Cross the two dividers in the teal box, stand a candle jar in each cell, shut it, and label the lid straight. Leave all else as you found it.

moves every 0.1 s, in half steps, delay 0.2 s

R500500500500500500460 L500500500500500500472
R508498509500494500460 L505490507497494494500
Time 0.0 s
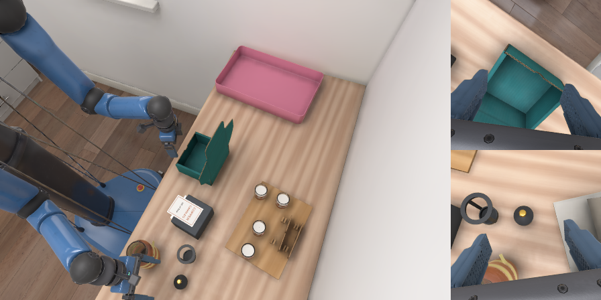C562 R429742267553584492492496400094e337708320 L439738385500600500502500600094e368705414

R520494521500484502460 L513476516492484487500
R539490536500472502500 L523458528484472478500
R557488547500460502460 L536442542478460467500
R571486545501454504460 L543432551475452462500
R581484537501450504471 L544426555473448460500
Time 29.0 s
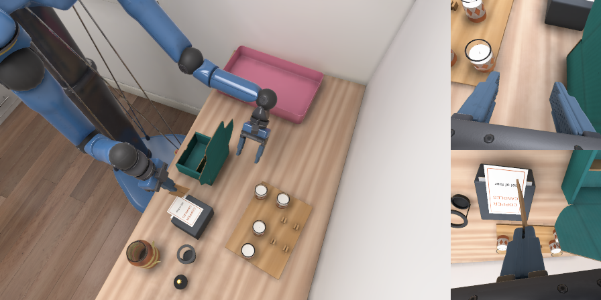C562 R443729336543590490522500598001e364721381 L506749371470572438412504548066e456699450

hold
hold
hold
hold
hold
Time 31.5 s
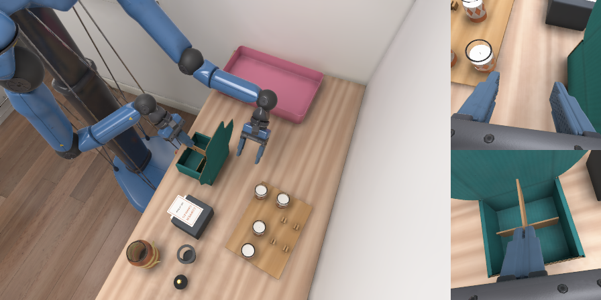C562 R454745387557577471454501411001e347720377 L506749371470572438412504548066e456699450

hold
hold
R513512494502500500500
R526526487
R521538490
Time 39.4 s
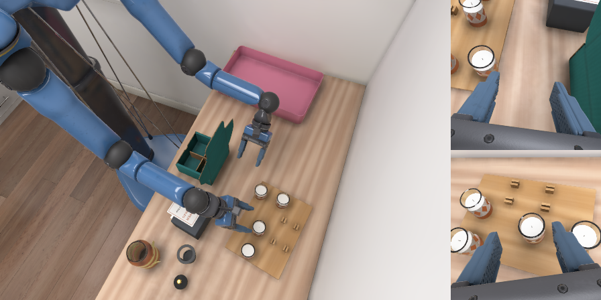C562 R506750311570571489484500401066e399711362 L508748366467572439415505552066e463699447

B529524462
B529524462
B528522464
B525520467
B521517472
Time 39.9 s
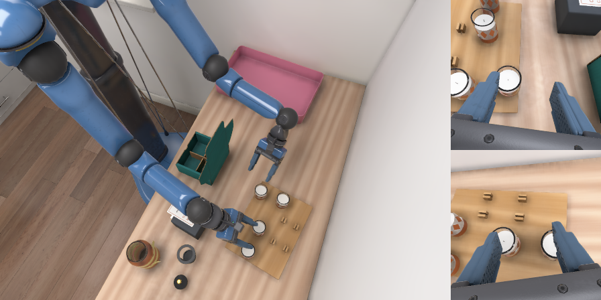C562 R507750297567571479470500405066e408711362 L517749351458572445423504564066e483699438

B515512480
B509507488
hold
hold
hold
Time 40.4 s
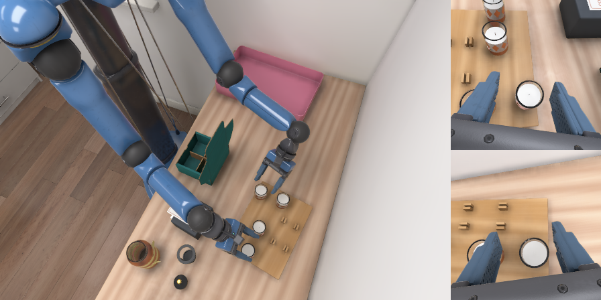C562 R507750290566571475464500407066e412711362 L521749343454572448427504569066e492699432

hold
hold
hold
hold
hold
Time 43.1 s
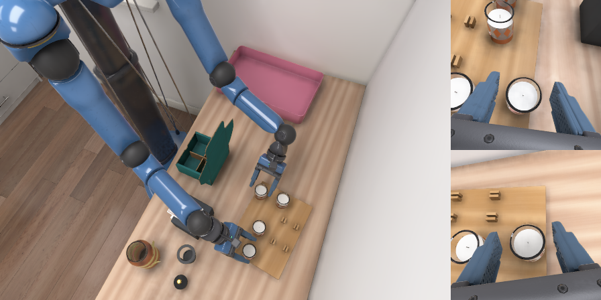C562 R505762290566571475464500407066e411711362 L517762344463571439414500552066e486704437

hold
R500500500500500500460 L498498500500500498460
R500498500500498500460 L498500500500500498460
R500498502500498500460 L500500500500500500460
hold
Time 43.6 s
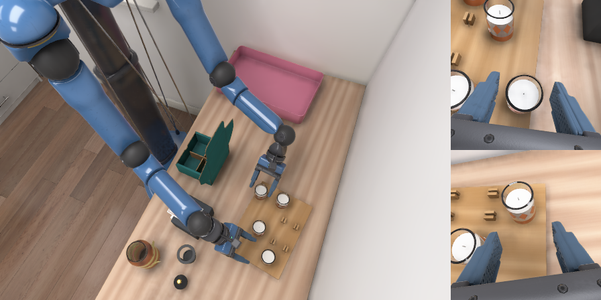C562 R505762290566571475464500407066e411711362 L517762344464571439414501551066e485705437

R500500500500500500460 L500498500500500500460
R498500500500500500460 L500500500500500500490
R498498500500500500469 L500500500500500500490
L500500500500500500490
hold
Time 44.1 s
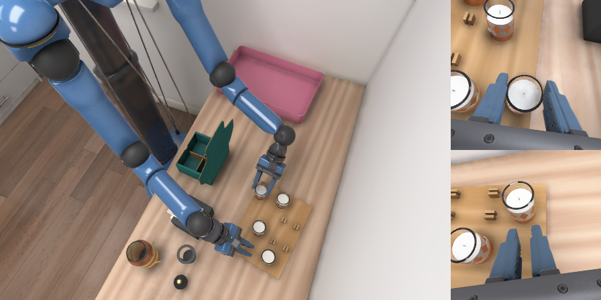C562 R505762290566571475465500406003e411711362 L517762344464571439414501551046e485705437

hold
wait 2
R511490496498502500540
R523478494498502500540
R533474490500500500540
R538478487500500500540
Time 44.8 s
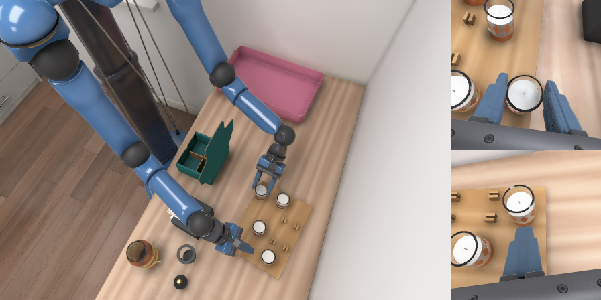C562 R508760289566571474464499407000e413710361 L517762344464571439414501551046e486705437

R548482484500500498540
R554488482500500500540
R546490486500500500534
R533494490
R515498495
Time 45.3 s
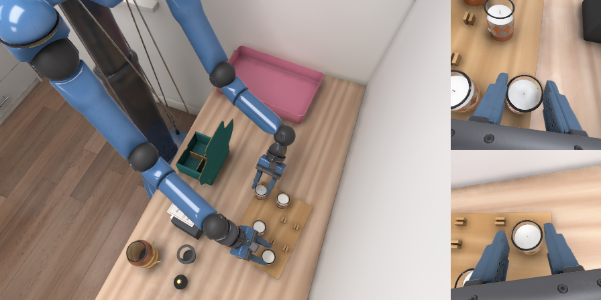C562 R521756285566570474464500407061e423702354 L517762344464571439414501551046e485705437

R504498499
hold
hold
R498514500
R498528500
R498530500
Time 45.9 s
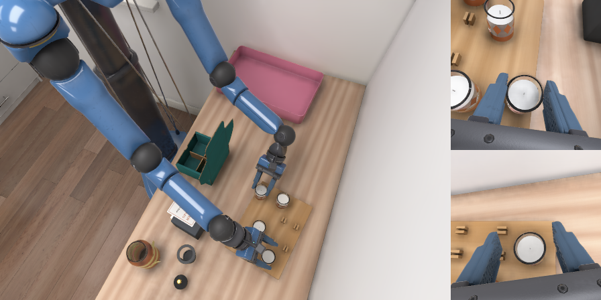C562 R523756284566570474464500407066e425700352 L517762344464571439414501551046e486705437

R500524500
R498514500
hold
hold
R500500500500500502460
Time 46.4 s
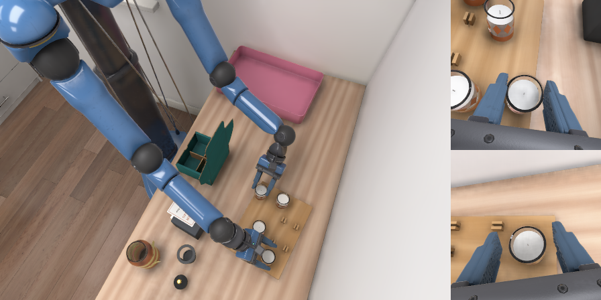C562 R522762284566570474464500407066e426699351 L517762344464571439414501552046e485705437

R500500500500500502460
R500500502500500500460
R500500502
R500500500500500500460
R500498500500500500490
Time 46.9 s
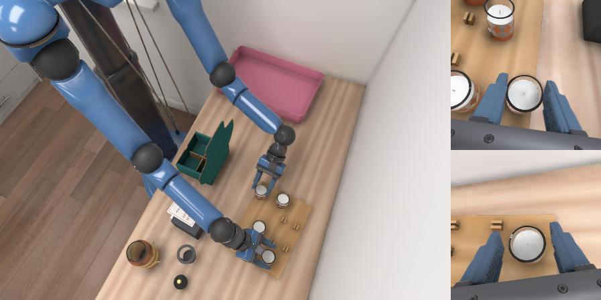C562 R522762284566571474464500407047e427699351 L517762344464571439414501551046e485705437

R500498500500500500490
R500498500500500500490
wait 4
R500476500 L500476500
R496456503 L498456500
R471452519498500500500 L494460503
R444456538496498501500 L489472508500498502500
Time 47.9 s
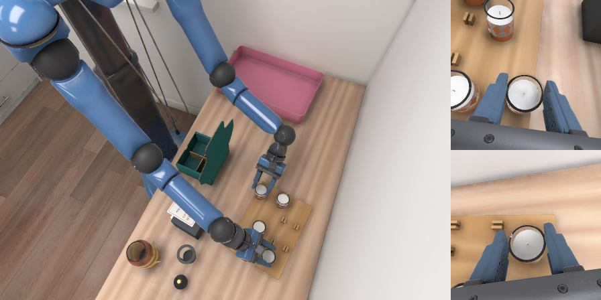C562 R522759284566571474464500407047e425701353 L518759344464571439414500551046e485705438

R427458549494498499500 L486480511502498502500
R422458554492498499500 L484486511502498502500
R421460558492496499500 L484490511
R421460558494496499500 L484492511500498502500
R419464559494496499500 L484492511500496502500
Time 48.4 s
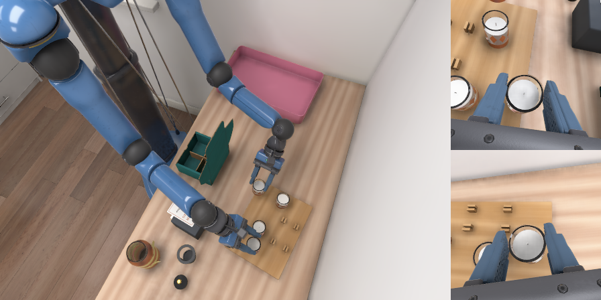C562 R505747296566570472465494406047e406715369 L514753346464571440413499550046e481708441

R417466559 L484490513
R415472559498498502500 L484490513502498502500
R415478558499498504500 L486492511
R412484556499500506500 L485494509500498502500
R411490558501500508500 L485492509
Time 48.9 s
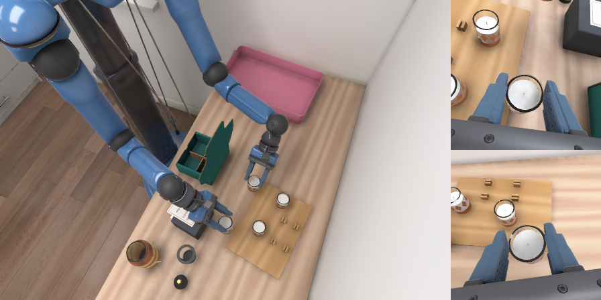C562 R482738312566569470468490406047e388721386 L510751349465572440412497548046e477711445

R414494564503500508500 L486492511500498500500
R417496569505498507500 L484492511502498502500
R429500581507494507500 L482492511502498502500
R443502591509490505500 L482492511
R471502601510482500500 L482492511500498502500
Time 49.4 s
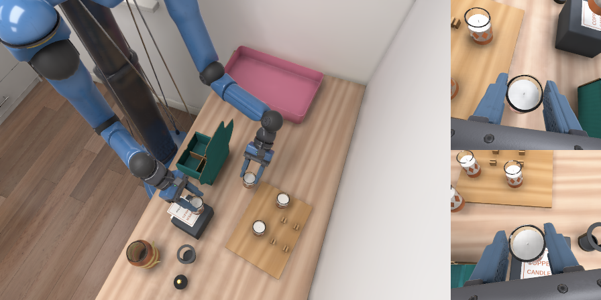C562 R458735330561574473469491405047e371719404 L506749352465572440411495546046e474713448

R499500608510474496500 L482492511502498502500
R521502610509468494500 L482494511502498502500
R537504609508466490500 L483494509
R547506607508464490500 L485494509
R548510603507466493500 L485494509502498502500
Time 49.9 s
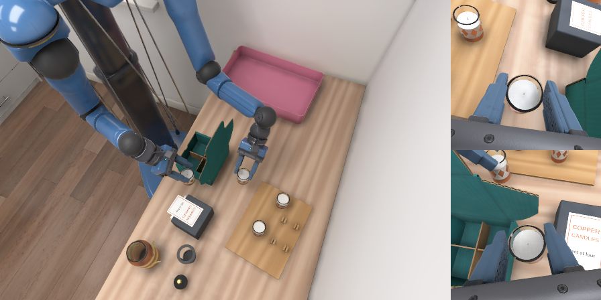C562 R455736358566575493490499400047e357714412 L500748355465572440410493544046e470715451

R548514599503468493500 L485494507
R545518594501472494500 L483496507
R533518573499478496500 L487498506
R519514550498486498500 L491498506500500502500
R509508527
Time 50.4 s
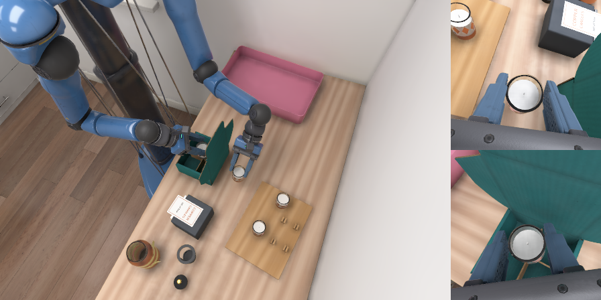C562 R468739385569571514519501402047e353715400 L496747357465573441410492543046e467717454

R504502510
R500500502500498500500
hold
hold
R515512491
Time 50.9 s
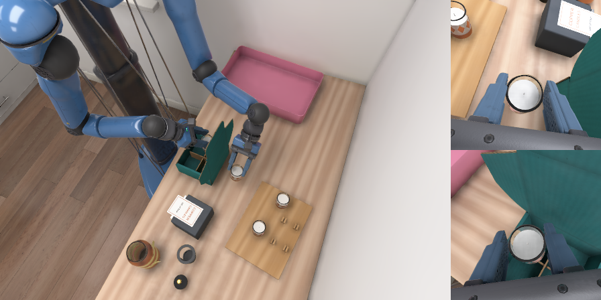C562 R469741390569571517524500403047e353715398 L495746357465573441410492543046e467717454

R526528485
R520548488
R509566494
R500572498
R496566501
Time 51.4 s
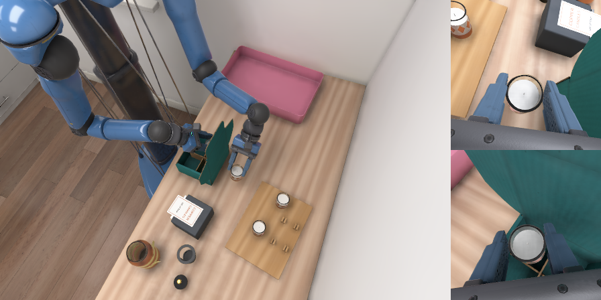C562 R474749388569571517524500403047e356716398 L495747357465573441410492543046e467717454

R498548500
R498530500498500500510
R500514500498500500508
R500504500500500500500
hold
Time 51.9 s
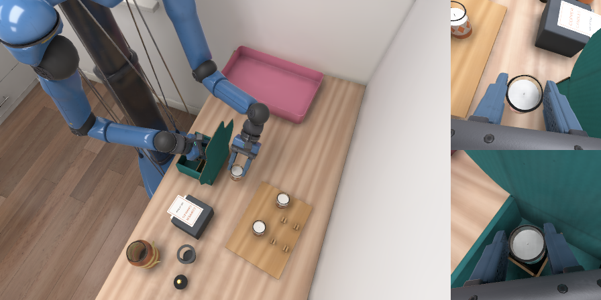C562 R473763388569571517524500403047e356716398 L495746357465573441410492543046e467717454

hold
hold
hold
hold
R500478502
R500456500 L498494500
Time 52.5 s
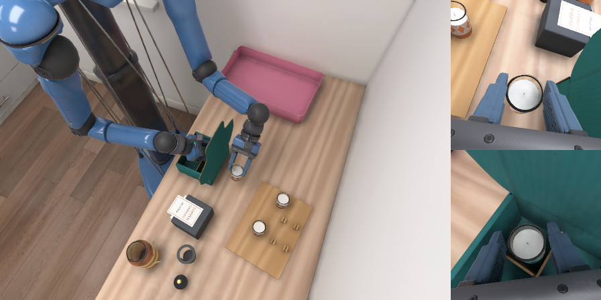C562 R473764388569571517524500403055e356716398 L495746357465573441410492543046e467717454

R495444495500502500500 L496478501500502502500
R492444491500504500500 L496458501501502504500
R487464486502506502500 L496428499
R482488481502506502511 L493404497498500500500
R482498479500506502500 L493398497493500495500
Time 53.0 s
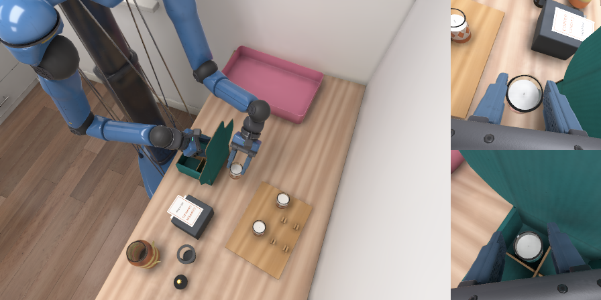C562 R472751386569571515521501402055e355716399 L495737357463572441411490544046e468716452

R482500481500508502500 L493398497490500492500
R482500481502508500500 L492396499488498488500
R482500481502508500500 L490398500485498486500
R482500479500510502500 L486398502486496488500
R484500476500510502500 L479400506484496491500
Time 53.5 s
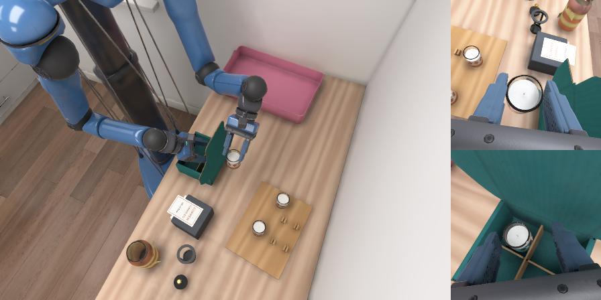C562 R467751380569571512514502401066e352715404 L492708357471569434410503543046e471714448

R483498474502510502500 L467406510485496495500
R483498473502510502500 L454412516486496502500
R482500469502512502500 L435428524490498512500
R482500467502514502500 L420450532495502519500
R483500462500514502500 L413486537500504522500
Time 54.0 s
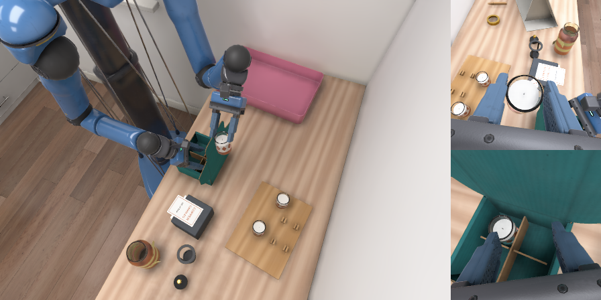C562 R462751372569572506504504400066e352714409 L481684361474561425408508538046e471713444

R485500460500514502500 L413522539506506521500
R488500464500514502500 L427554537510506512500
R488500468500512502500 L446578530511506504500
R491498471500510500500 L461592523512506498500
R493498473500510500500 L471598521511504492500
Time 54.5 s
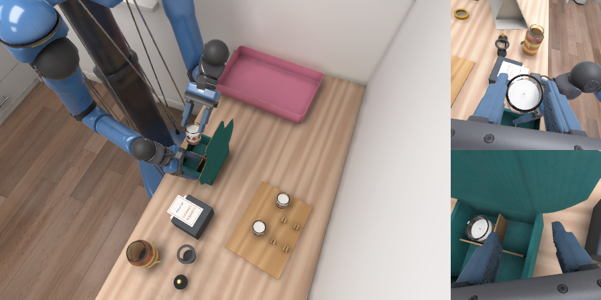C562 R458751362568573498491505401066e356714413 L460692370463560429410494542046e460718457

R496500474500508502500 L479600520510504488500
R496500476500506502500 L481600518508504488500
R498500476500506500500 L482600515507502491500
R502500477500506500500 L483600517505500491500
R506498477 L481594518503500493500
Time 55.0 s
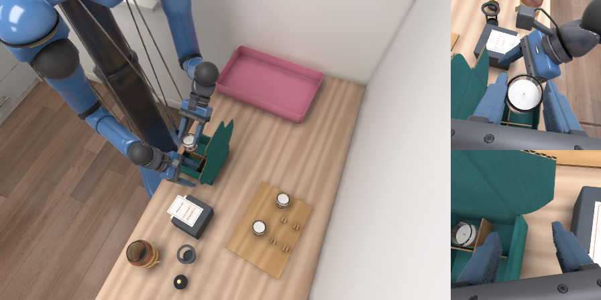C562 R457751355567574493484506402066e359715413 L454720375467570436411498545046e450721476

R508498476498502500500 L479586518501500496500
R507498481 L482562513498498498500
R506500487 L486536511
R505500493 L491516506498500502500
L496504503500500502500
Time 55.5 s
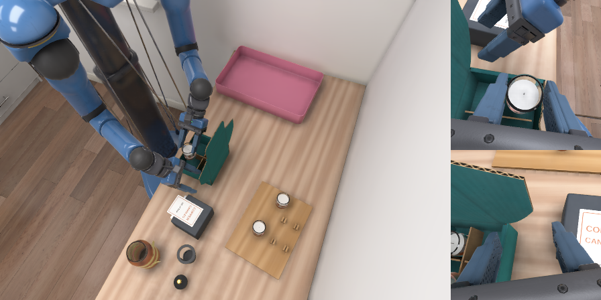C562 R459751349567574491482505402066e363716411 L449740379470571436410501544046e446719491

hold
hold
L507514491500502500500
L509534484500504500500
L506552489
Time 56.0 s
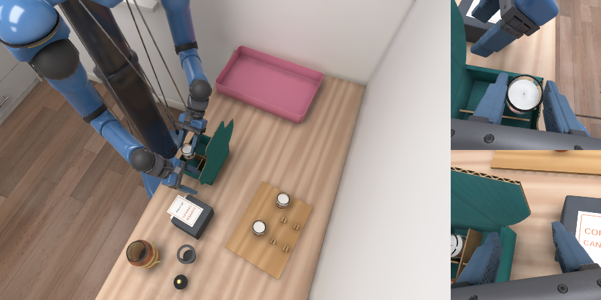C562 R459751349567574491482505402066e364717411 L449742378469571437410500545046e446719490

L504566497
L500568502
L500560502
L500544502
L500530502500500500510
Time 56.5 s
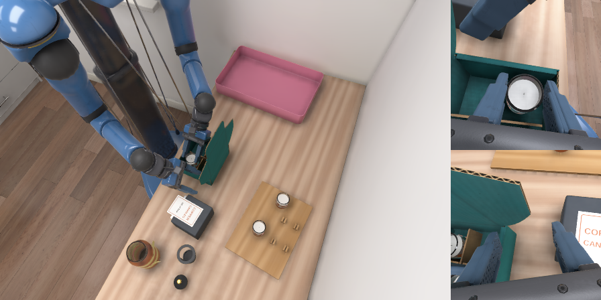C562 R459751349567574491482505402066e364717411 L450759377468571437411500546046e446719490

L500514500500500500508
hold
hold
hold
L500500502
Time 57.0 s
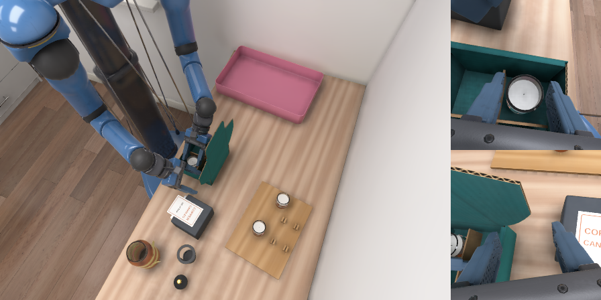C562 R459751349567574491482505402066e364717411 L450763377468571437411500546054e446719491

hold
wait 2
L500478500
R498498500 L500452500500500500512
R496488501502500502500 L502426498496504499500
R494474503506498501500 L505406495489508496500
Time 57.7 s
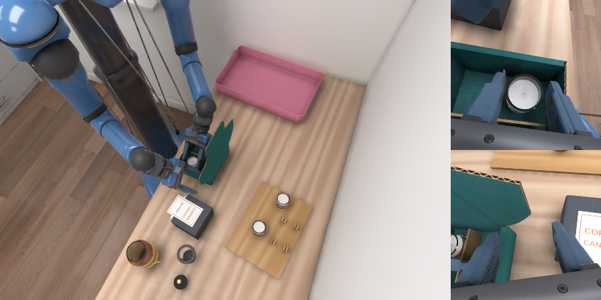C562 R459751349567574491482505402066e364717411 L450760377468571437411500546054e446719491

R494454503513496502500 L509394492482512491500
R494436501516496501500 L508388490476514488500
R495430497520498499500 L510390490472514491500
R501430496522498496500 L512392488472512493500
R509432492523500494500 L516394487475508496500
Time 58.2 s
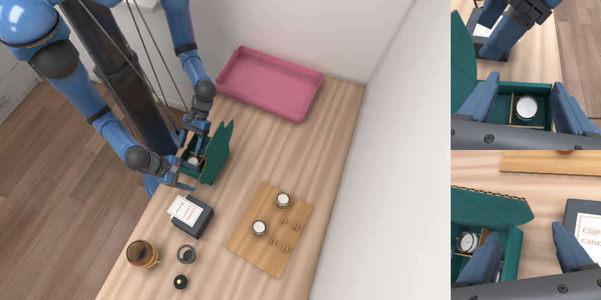C562 R457739349566575500484515402066e370718407 L452732375467562429416515553066e445720488

R516436487525502492500 L524396484478502502500
R529446479521502490500 L542406474484492513500
R542458470517502491500 L559420465492484524500
R552476462511502494500 L578448458502476534500
R558496459506502497500 L591474454512470543500
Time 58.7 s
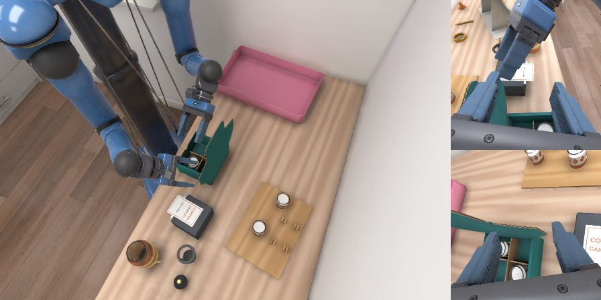C562 R462722346572568515485536408066e382721393 L460704370465546419415522549066e450721475

R562510459500502498500 L595498453518468544500
R562520459494502499500 L595518453519468541500
R560528461490500500500 L594530455518470535500
R558532461488500500500 L590540458517472529500
R556534462486500500500 L584550459518476521500
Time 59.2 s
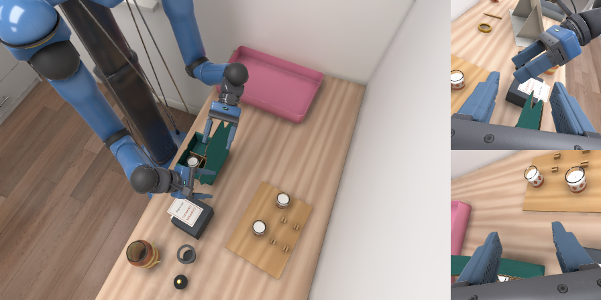C562 R479723334573566515484538409066e392720381 L486702358471544415405481523066e463719460

R554538462484498501500 L581558462516482511500
R553540464484494501500 L579568464512486498500
R553540464482492499500 L575576465512492486500
R551540465480494499500 L569580468512498476500
R549540469480492501500 L566582470511502470500
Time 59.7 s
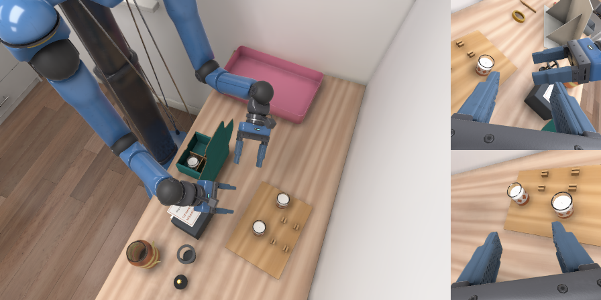C562 R495734324573568509488525404066e400717373 L509717347480553418405468502066e472715450

R547538469480492501500 L566584472511504468500
R547538467482492501500 L566584472513506467500
R547538467482492501500 L566580470514504473500
R545536470484494501500 L562572471513502481500
R536526475488496502500 L547552478510500488500
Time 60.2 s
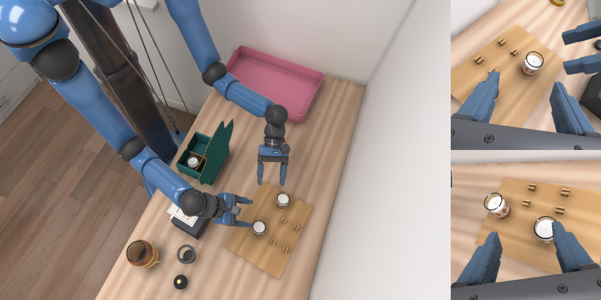C562 R509745315572570502495508400066e410713367 L528740338494565425400493503066e481709441

R524516484492498501500 L532532486507498495500
R509506494 L515516495
R500500500
hold
hold
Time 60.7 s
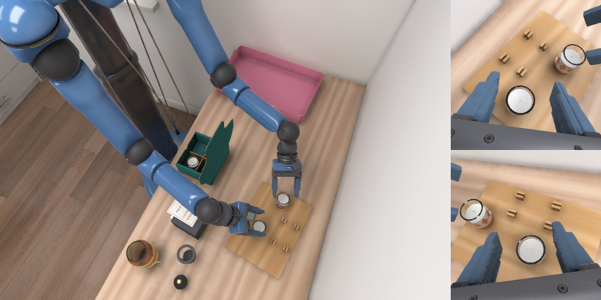C562 R516750310571570499498500400066e414711364 L538750334498571429400499502066e486703435

hold
L500500498
L500500498
R500500498 L500500498
hold
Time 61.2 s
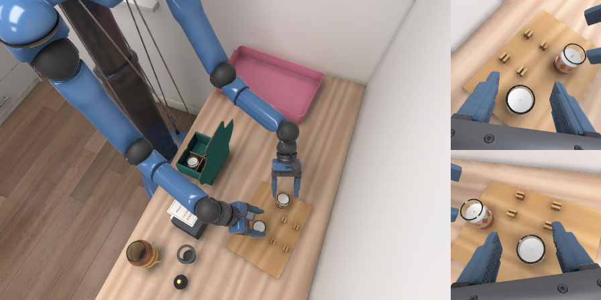C562 R516750310571570499498500400066e414711364 L538750334498571429400499502066e486703435

hold
hold
R500514502 L500514500
R500530502 L500530502
R500540502 L499540504502498498500
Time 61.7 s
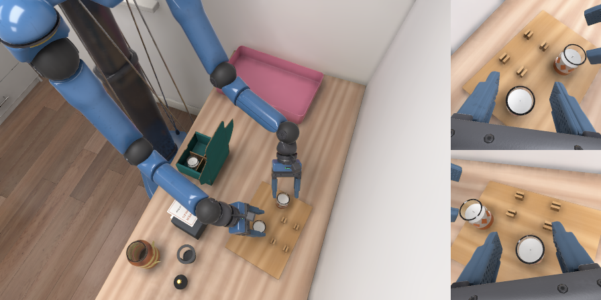C562 R516751310571570499498500400066e414711364 L538751334498571429400499502066e486703435

R500544500 L501544504
R500538500498500500500 L498538502500500500500
R500528500 L500526500
L500514500
R498502500
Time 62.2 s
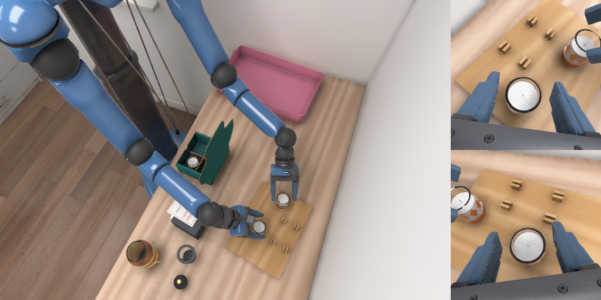C562 R516762310571571498498500400066e415711363 L538762334499571430400500501066e487702434

R498500500
R498500500500500500460 L500500502500500500460
R500500500500500500460 L500500502500500500460
R500500500500500500460 L500500500500500500460
R500498502500500500460
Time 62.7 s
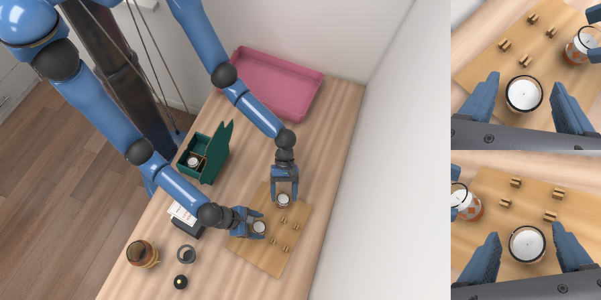C562 R516762310571570498498500400063e415711363 L538762334499571429400500501066e487702434

R500498502500500500460
R500498500500500500490
R500498500500500500490
R500498500500500500490 L500498500500500500460
L500498500500500500490
